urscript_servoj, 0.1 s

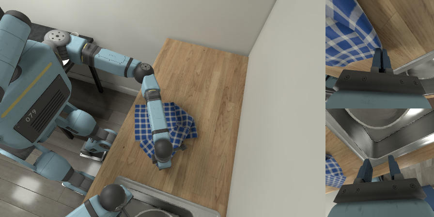R joints 91 45 -92 103 -90 89 -102, 588 -239 123, 0 0 -100, -33 -94 0, 42. L joints 77 9 -84 69 77 -90 92, 673 -9 35, -1 1 -100, 52 -85 -1, 3. Torso joints 298. Camera 749 -289 944, -16 52 -84, 95 32 2
servoj([1.5840, 0.7864, -1.6057, 1.8040, -1.5657, 1.5458, -1.7880]) # right
rq_move(141) # right
servoj([1.3503, 0.1485, -1.4588, 1.2108, 1.3438, -1.5753, 1.6024]) # left
rq_move(247) # left
set_torso([0.298])

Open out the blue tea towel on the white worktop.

servoj([1.5846, 0.7958, -1.6118, 1.8000, -1.5666, 1.5399, -1.7947]) # right
servoj([1.3390, 0.1338, -1.4630, 1.1852, 1.3276, -1.5526, 1.5929]) # left
rq_move(174) # left
set_torso([0.297])
